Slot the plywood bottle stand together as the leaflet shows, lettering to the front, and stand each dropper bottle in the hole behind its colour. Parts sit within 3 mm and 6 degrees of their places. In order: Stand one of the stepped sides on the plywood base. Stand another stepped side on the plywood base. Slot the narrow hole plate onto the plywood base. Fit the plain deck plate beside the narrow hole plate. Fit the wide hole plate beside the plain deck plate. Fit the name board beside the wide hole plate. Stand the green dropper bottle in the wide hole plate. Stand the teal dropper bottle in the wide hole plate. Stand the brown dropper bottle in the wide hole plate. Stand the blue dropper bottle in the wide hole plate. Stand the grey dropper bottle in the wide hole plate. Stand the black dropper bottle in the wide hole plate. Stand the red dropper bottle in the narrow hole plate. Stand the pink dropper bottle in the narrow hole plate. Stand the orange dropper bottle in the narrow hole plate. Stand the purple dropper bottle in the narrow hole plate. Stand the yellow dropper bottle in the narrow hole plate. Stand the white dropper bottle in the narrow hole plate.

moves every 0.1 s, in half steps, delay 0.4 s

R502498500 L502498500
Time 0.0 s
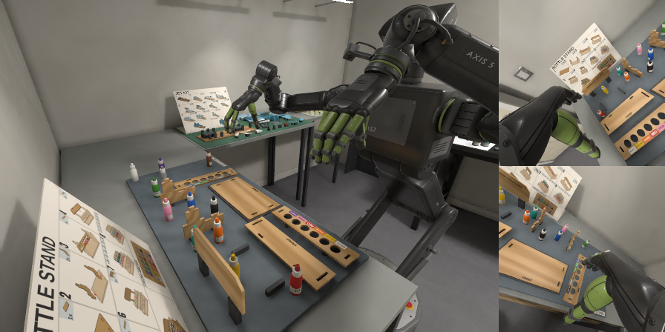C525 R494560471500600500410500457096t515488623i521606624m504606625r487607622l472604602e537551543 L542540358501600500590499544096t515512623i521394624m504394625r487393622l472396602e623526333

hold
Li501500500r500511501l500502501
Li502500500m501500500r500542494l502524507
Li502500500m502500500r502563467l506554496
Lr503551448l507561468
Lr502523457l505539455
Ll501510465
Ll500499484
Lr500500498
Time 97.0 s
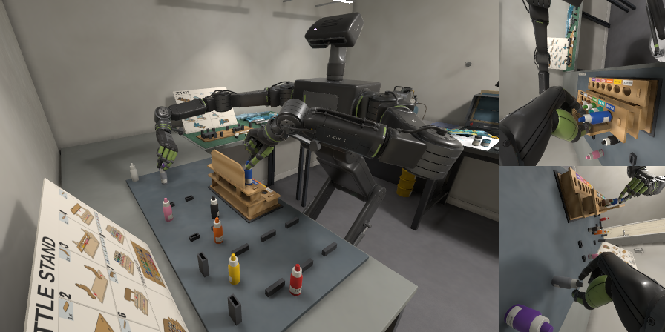C525 R412596466463581456576500435012t516528624i515565626m506544574r490540566l478539559e469548544 L499574416442582501501501400006t515469624i516440626m507455562r490457556l478458551e593546366

Rt502512496i502488496
Rm500500497r500500497l501501497
Ri502488496m500500497r500500497
R502496502m500500497l501501498 L502502502
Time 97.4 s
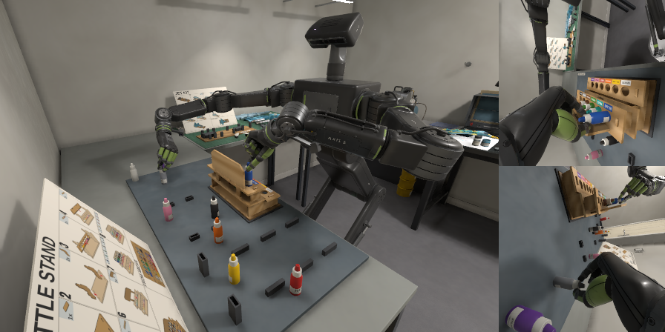C525 R412597466462581455576500435006t515531625i515561626m506544574r490540566l478539559e469549544 L499575415442582501501501400006t515469624i516440626m507455562r490457556l478458551e593547366

R508480500m500500497r500500497l500500498 L502514502
R520462498500498500500 L502526500500502498500
R546446495500494500500t501512497m500500497r500501497l500500498e502472530 L502532500
R572440494500490500500e507468546 L502532502500500500500
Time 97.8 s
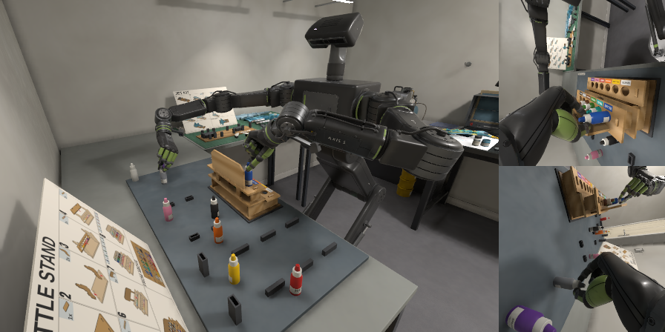C525 R412597466462581455576500435005t515532624i516560625m507544570r490540562l479540556e469549544 L499575415442582501501501400006t515469624i516440626m507455562r490457556l478458551e593547366

R589440495500488500500m500500497r500501497l500501498e510470549 L504524501
R593444498500488500500 L504514499t501492498i501508498
R594450500500486500500t502512497m500501497r500501498l500501498 Lt500497499i500503499
R596452499500484498500 Lt500501500i500499500
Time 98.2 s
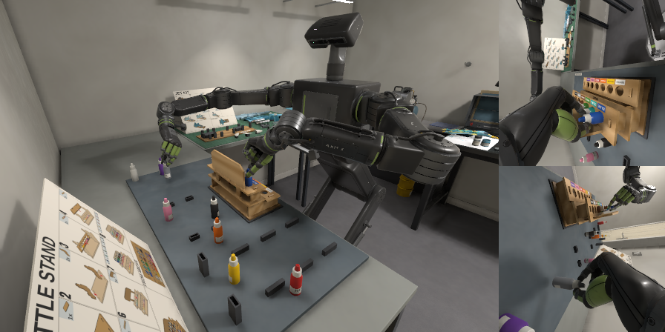C525 R417591466463581455577500437005t515532624i516560625m507544567r490541559l479540554e470545548 L499580416443582501500501400006t515469624i516440626m507455562r490457556l478458551e593549366

R597454497500484498500 Lt500503500i500497500
R597456495500486500500 L502494500t500504500i500496500
R597458487500486500500e507478513 L502476500
R597460475500486498500 L504458499t500501500i499497500m500500502r500502502l500501501
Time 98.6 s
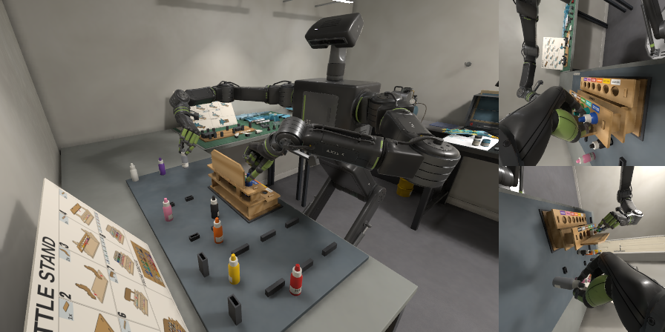C525 R439578465468581451584500445006t515532624i516560625m507545563r490542556l478541551e472540559 L499584416443582501500501400007t515469624i516439626m507455562r490457556l478458551e594551366

R589466458500486498500 L506446489500498500500m500501506r500502506l501502505
R578476442500486500500 L511446473500496498500r500500505l500501503e507474496
R562492431500486500500 L522460445501494496500m500501508r500500503l501501505e527474493
R545506430500490500500 L531480420501490496500r500500502l501501504
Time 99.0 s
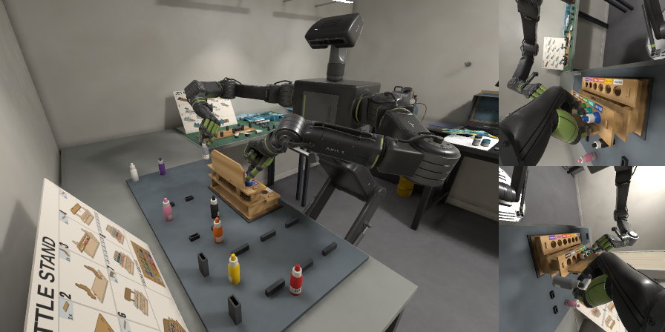C525 R458570463472581448589501453006t516532624i516560625m507545563r490542556l478541551e475536565 L499582416443582501500501400013t515473624i516436626m507455562r490457556l478458551e594550366

R528520447500494500500 L537500409501488494500m500500505r500500502
R515526471 L537508407501488494500r500500502l500501502
R506518491 L535516407500486492500r500500502
L533520410498486492500r500500502l500500501e536500499
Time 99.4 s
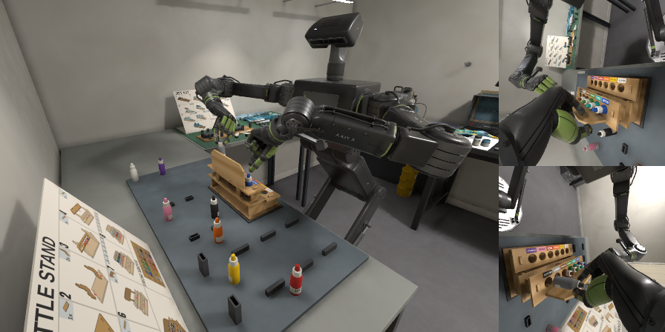C525 R475566449479581446593500464006t516532624i516560625m507545563r490542556l478541551e472533556 L502572407445583499504502400013t515473624i515433626m507457570r490459561l478460556e596545365

R501498504 L531522410498486492500r500500502e526496499
L531524408499486494500e522500500
L530524406501486494500r500501501e512504500
L528522405500486492500e506502501
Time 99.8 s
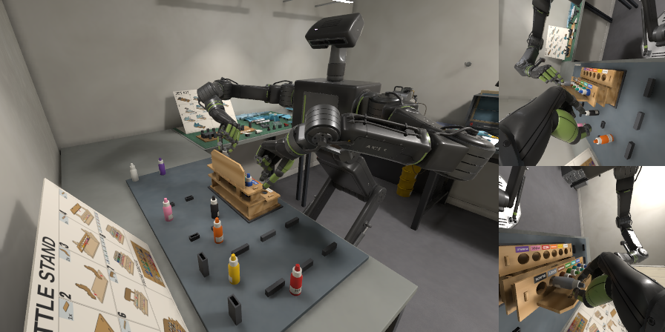C525 R478570443480581446594500465006t516532624i516560625m507545563r490542556l478541551e470535548 L510575386450586494514502401013t515473624i515433626m507456574r490459564l478461559e606546364

L526524407498486492500e498504500
L525522409499488494500e494502501
L524526418499490494500
L520530429499490494500
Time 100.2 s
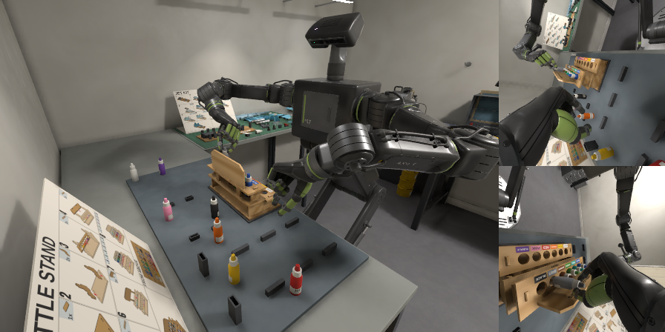C525 R478570443480581446594500465006t516532624i516560625m507545563r490542556l478541551e470535549 L516580365455589490524501403013t515473624i515433626m507456574r490460566l478461560e612546364

L513532453
L507530476
L505518493
L502504500
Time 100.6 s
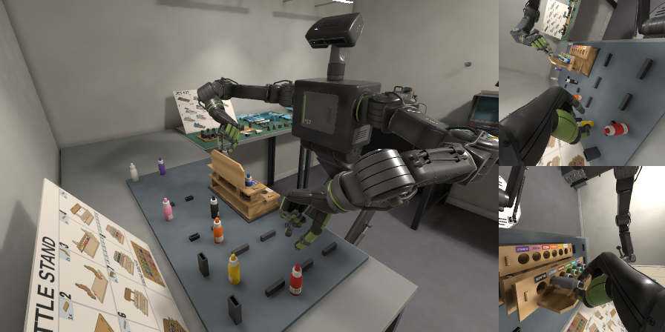C525 R478570443480581446594500465006t516532624i516560625m507545563r490542556l478541551e470535549 L522587346460591486532500405013t515473624i515433626m507456574r490460566l478461560e611546364

hold
hold
hold
hold
